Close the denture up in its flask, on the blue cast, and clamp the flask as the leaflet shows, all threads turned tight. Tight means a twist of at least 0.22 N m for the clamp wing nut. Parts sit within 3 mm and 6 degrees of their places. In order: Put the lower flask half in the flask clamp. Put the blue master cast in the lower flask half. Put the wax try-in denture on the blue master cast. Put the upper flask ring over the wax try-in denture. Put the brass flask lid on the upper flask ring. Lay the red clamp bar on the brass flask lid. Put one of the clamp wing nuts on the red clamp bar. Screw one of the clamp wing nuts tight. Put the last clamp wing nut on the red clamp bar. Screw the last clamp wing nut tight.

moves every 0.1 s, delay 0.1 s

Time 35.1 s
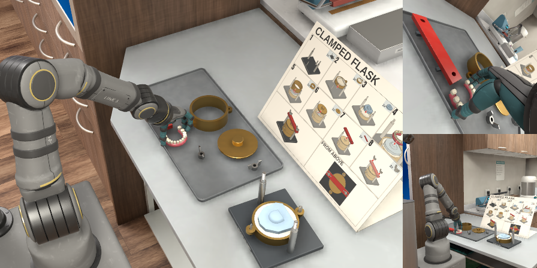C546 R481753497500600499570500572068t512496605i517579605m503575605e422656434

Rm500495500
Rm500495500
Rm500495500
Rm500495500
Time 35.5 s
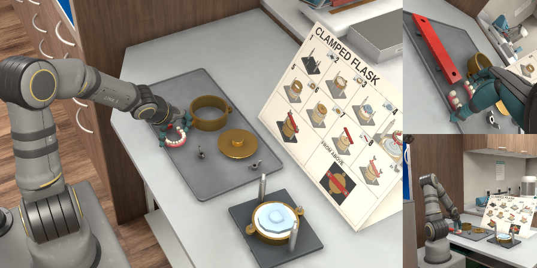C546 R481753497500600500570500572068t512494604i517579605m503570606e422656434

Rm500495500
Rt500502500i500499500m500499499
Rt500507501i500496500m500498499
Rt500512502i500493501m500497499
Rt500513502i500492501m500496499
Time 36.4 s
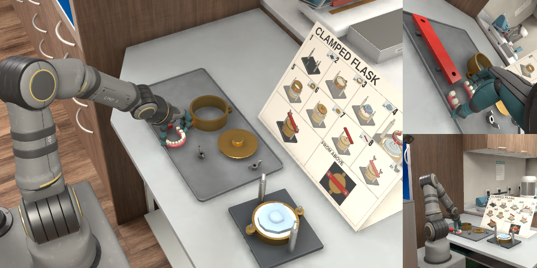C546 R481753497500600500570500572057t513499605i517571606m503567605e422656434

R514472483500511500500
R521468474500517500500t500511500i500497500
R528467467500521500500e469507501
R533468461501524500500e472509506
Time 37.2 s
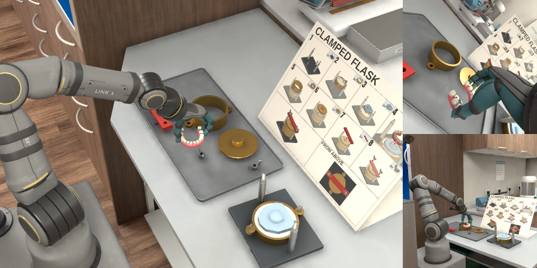C546 R495736481500600500590500543057t513499605i517571606m503567606e409658435

R539477454500526500500
R538477454499526500500
R538477454499525499500t499512500i500496500m500491498
R538478454499525499500
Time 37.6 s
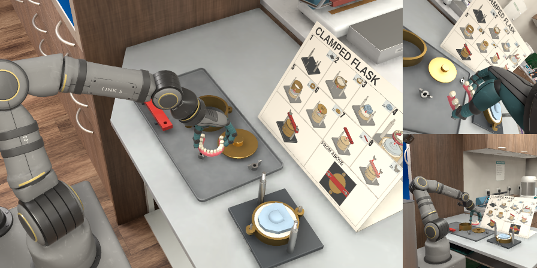C546 R507729467500600501599500517057t512499605i517571606m503566605e409661440

R539478454500525499500
R539478454500525500500e528510521
R539479454500525500500
R539482454500525500500
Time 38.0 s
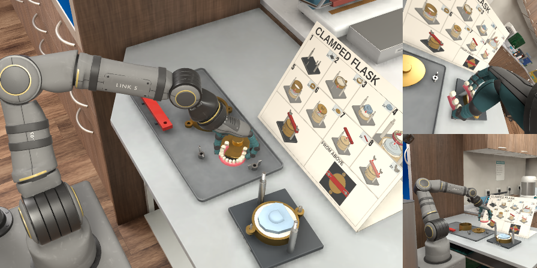C546 R519722452500600500599500489057t512499604i517570606m503566605e416663446

R539488454500525500500
R537497456500523500500
R533508460499521500500
R528521467499520499500
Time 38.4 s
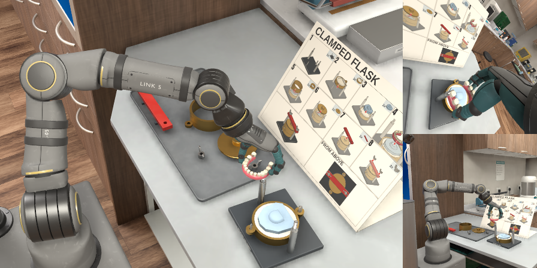C546 R531717438500600501593501463057t512499604i517570606m503566605e428667451

R522534474500521499500
R516542481500521499500
R510545488500520499500
R506542493500517500500
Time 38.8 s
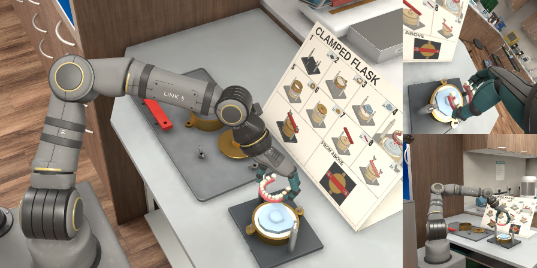C546 R539726429500600500582500443057t512499604i517570606m503566605e439673456

R502535497500513500500
R501525498500509500500
R500514499
hold
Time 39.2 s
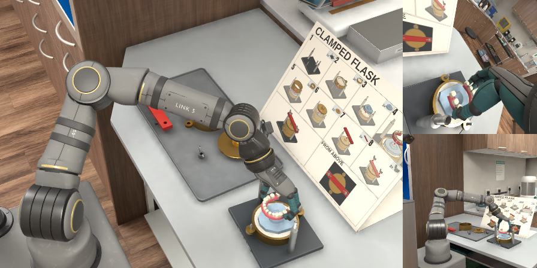C546 R540737427500600500572500430057t512499604i517570606m503566605e444680460

hold
hold
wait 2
R503499497498503502500
R505499495496506503500
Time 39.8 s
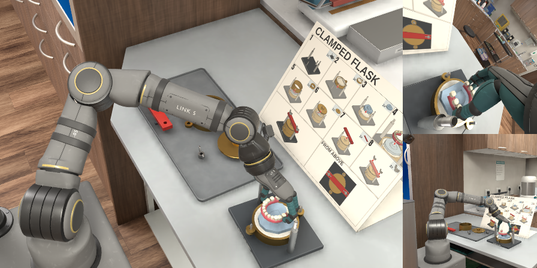C546 R540739427500600500570500429057t512499604i517570606m503566605e444682461

Rt500513501m501491498
hold
hold
hold
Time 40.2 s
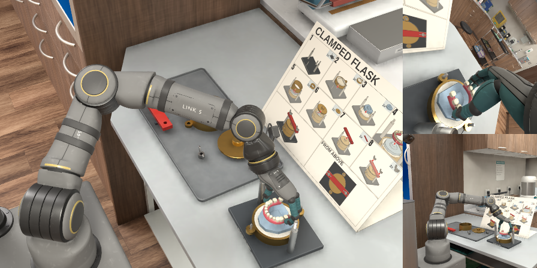C546 R541739426498600497567499426057t512499604i517570606m503566605e447684462

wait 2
R501499499500501501500
R501500499
R501502499
R500503500
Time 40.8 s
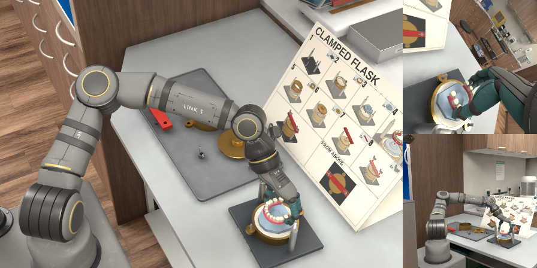C546 R541739426497600496566499425056t512499605i518570606m504566605e447684462

R500503500
R500503500
R501503499
R501503499
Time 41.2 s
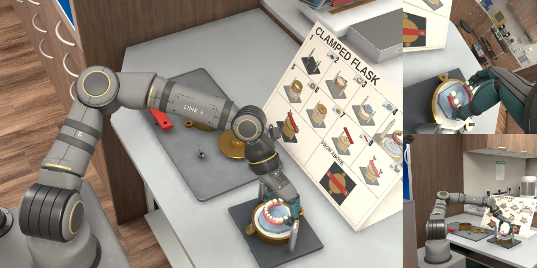C546 R541740426497600496566499425056t512499605i518570606m504566605e447685462

R501503499
R500504500t501513501
R500504500
R500505500
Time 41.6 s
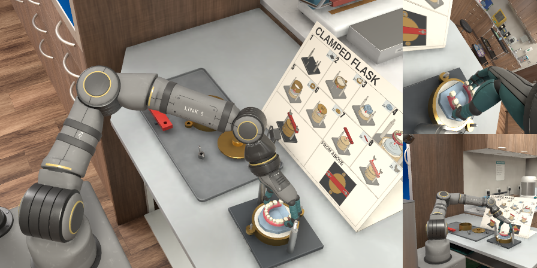C546 R541741426497600496566499425056t513499605i518570606m504566605e447685462

R500504499
R500503499
hold
hold
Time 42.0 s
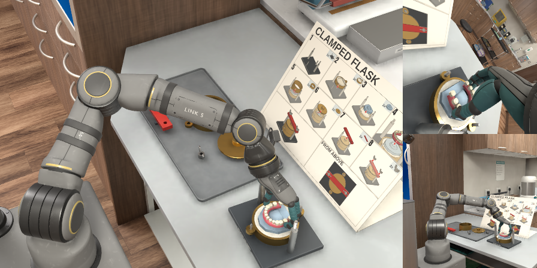C546 R541742426497600496566500425056t513499605i518570606m504566605e447686462

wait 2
Rt500509501i500498500m500493498
R501499499t500503500i500499500m500498499
R501498499t500499500i500501500m500501500
R501496500t500499500i500502500m500502500
R500490500500498500500t500499500i500502500m500502500
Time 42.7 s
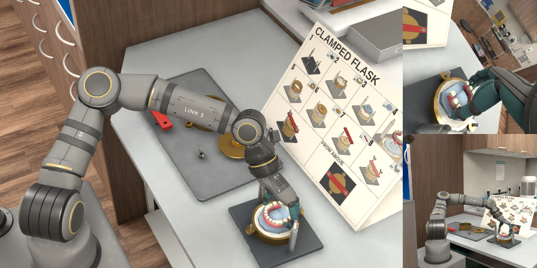C546 R541742426497600496566500425059t513497604i518571606m503567605e447686462

R500481501500495500500t500498500i500503500m500503500
R498471504501488500500t500496500i500507500m500507500
R496464509502482500500t500497500i500508500m500511500
R492463516502477500500t499500500m500510500e476469486
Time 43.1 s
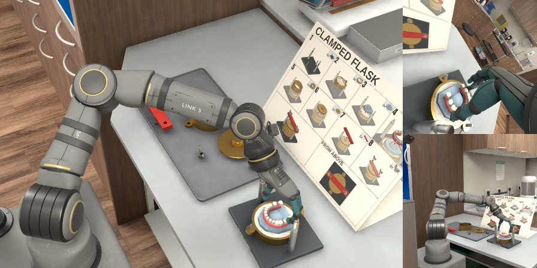C546 R541736427497600497571500430067t513494604i518576606m503572605e446683461

R489466523502474500500t500503500e473470485
R487474530502473500500t500504500
R485481535502473500500t500503500
R483490538502474500500
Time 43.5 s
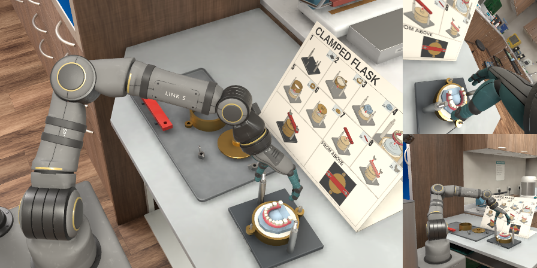C546 R538726434498600498588501452071t513497605i518580606m503580605e438673457

R482496540502474500500
R482501541502474500500
R482505541503473500500
R482507541503473500500
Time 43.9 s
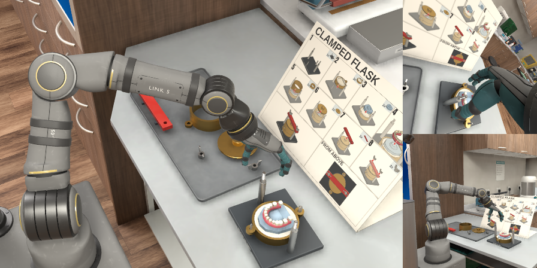C546 R532724447499600499598501479070t513498605i518580606m503580605e430666451

R482509540503473500500
R482509540502474500500
R482509540502474500500
R482509541502474501500
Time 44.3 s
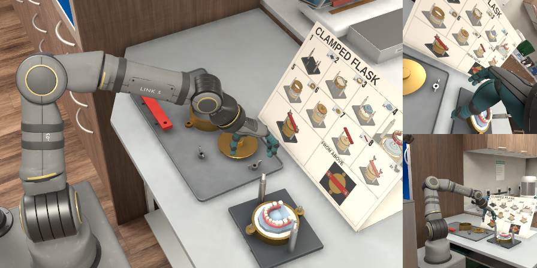C546 R526727460499600501600501508070t513498605i518580606m503580605e426661444

R483509541502473501500
R483509541502473502500
R483508541502473502500
R482508540502474502500
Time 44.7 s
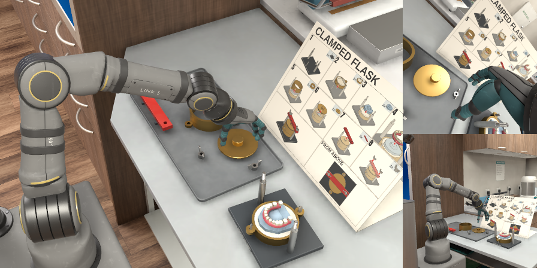C546 R520730473497600502593502536070t513498605i518580606m503580605e428657437

R482508540502474502500
R483509540502473502500
R483509541502473502500
R483509541501473502500e512508513
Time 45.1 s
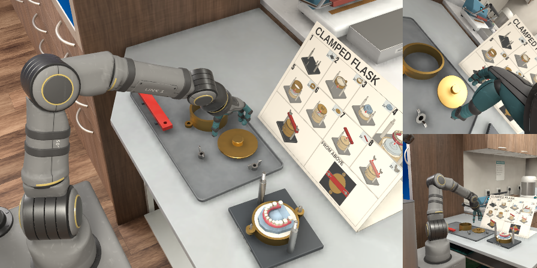C546 R515733486494600502579503561070t513498605i518580606m503580605e432656435

R482509541501474502500e508512520
R482510540501474502500e506515526
R482511540502473502500e505519529
R483512540502473502500e505522531
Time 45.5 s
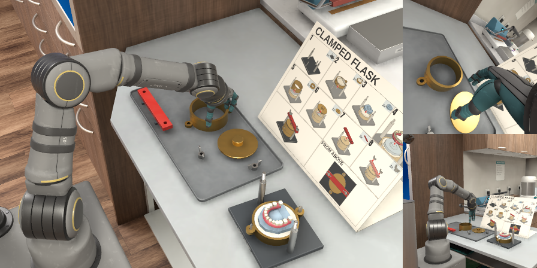C546 R509736499492600501558504581070t513498605i518580606m503580605e435659440

R483513539502474502500e505525532
R486514534502478502500e504525530
R489514527502483502500e503522525
R493511516501489501500e502515516
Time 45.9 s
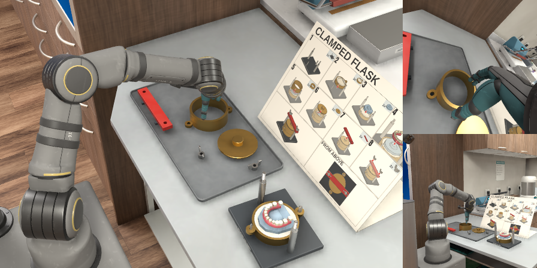C546 R504740511490599500534504594070t513498605i518580606m503580605e437667450

Re501508508
R499502502
hold
hold
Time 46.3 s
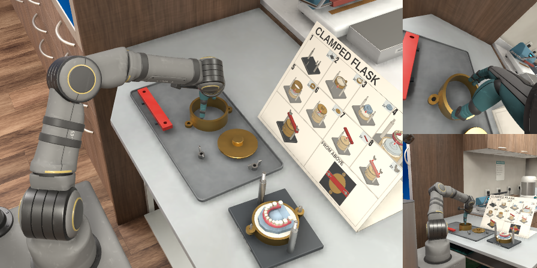C546 R502743514489599499527504596070t513498605i518580606m503580605e437670454

hold
Rt499496500i500493501m500507500
Ri501493501
Rt499495499i503493501m500507499
Rt499492498i502493501m500507499
Rt499492497i502493500m500507498
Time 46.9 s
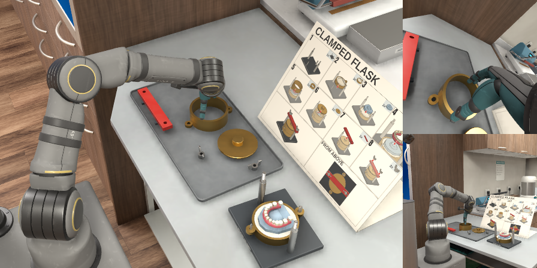C546 R502743514489599499527504596074t512494604i519574607m503587605e437670454

Rt499494498i501493500m500507498
Ri501493500m500507498
Rt499500500i500493499m500507498
Rt499500500i499493499m500507498
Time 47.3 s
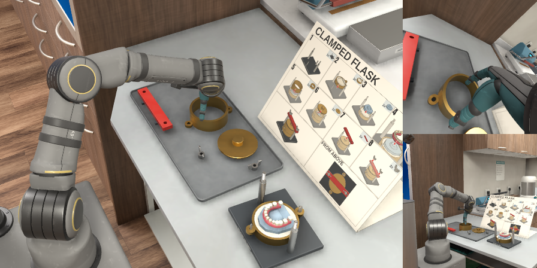C546 R502743514489599499527504596080t511487602i521566607m503595603e437670454

Ri499493499m500507498
Rt500499500i499493499m500507497
Ri499493499m500506498
Ri499493498m500505498
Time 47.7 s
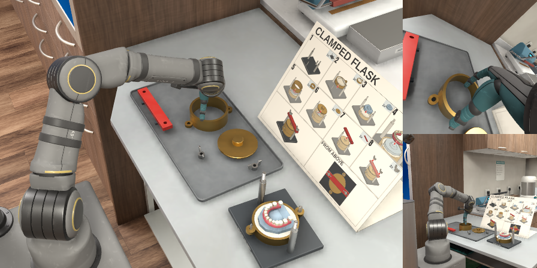C546 R502743514489599499527504596080t510486602i520558606m503603601e437670454

Ri499493498
R500502499i498480491m500508497
R500508499i498481491
R500513499500499500500i497484490m500507498
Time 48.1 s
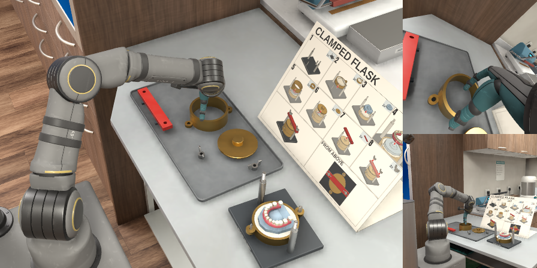C546 R502743514489599499527504596079t510486602i519547603m503609599e437670454

R501516500i498491492m500504498
R501516500i499495493e501509508
R501514500i500496493e499509509
R501510499i500497494e498508508
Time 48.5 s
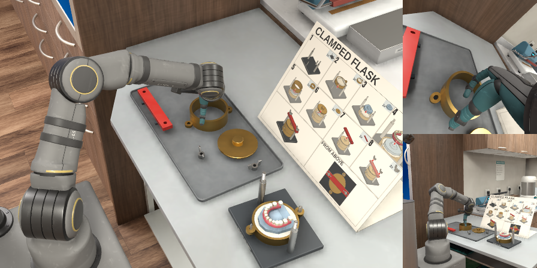C546 R502747514489599499526504596074t510486602i516530591m503617596e438672455

R501505499i500498494e498505505
Ri500498494
Ri500499494
Ri500499494
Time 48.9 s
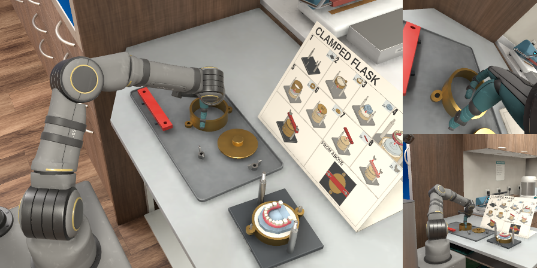C546 R502750514489599499526504596073t511486602i516526583m503617595e437674457

Ri500500494
Rt502512503i500500494m500492505
Rt504524503i500500494m500481510
Rt505534503i500501494m500478510
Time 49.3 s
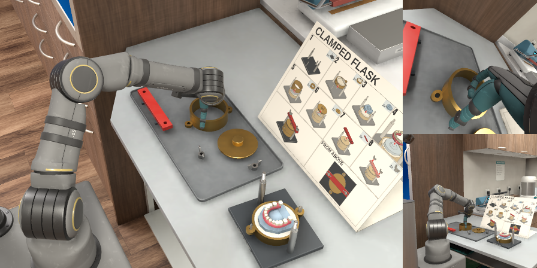C546 R502750514489599499526504596070t511488602i516526576m503616596e437674458

Rt501513503m500477508
Rt501510500m500477508
Rt501521500
Rt502525500m500481506
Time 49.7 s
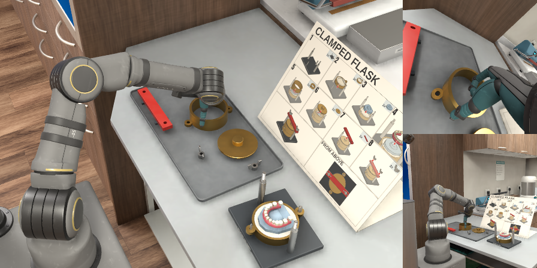C546 R502750514489599499526504596058t514495605i516527570m502607601e437674458

Rt501524501
Rt500522500m501481506
hold
Rt499522500
